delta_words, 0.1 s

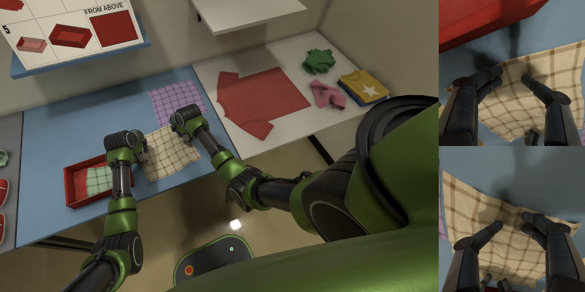R -165 825 524, -1 100 0, 75 1 -66, 29, tips 0 -24 146, 12 23 147, -12 22 146. L -332 824 430, 0 100 0, 1 0 100, 30, tips 0 24 145, 12 -23 146, -12 -23 146. Base. Camera 842, 0 86 50, 100 0 0

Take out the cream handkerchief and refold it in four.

R right 1 down 2 open 1t500499500i500499500m500500500 L right 1 down 2 away 1 tipaway 0 close 1t500499500i500500500m500500500 B500500500
